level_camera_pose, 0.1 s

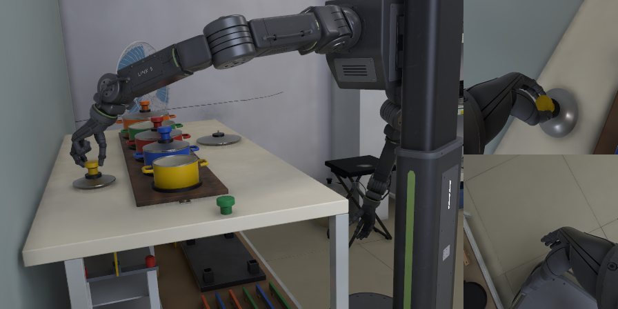R 427 736 1682, -70 63 -33, 40 73 55, 81, tips 13 -10 103, 18 89 104, 3 90 105, -11 90 102, -24 88 86. L -360 271 1114, 2 100 0, 98 -2 -19, 28, tips 13 -20 104, 20 -59 105, 5 -60 105, -8 -35 48, -18 -34 43. Base. Camera 1177, -1 24 97, 100 6 0
R607684670430563467540573555081t500500500i500500500m500500500r500500500l500500500 L410568528502600500598498481028t500500500i500500500m500500500r500500500l500500500 B500500500

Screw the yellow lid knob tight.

L410569529500600500580500440013t502476492i499511497m500512496r500499499
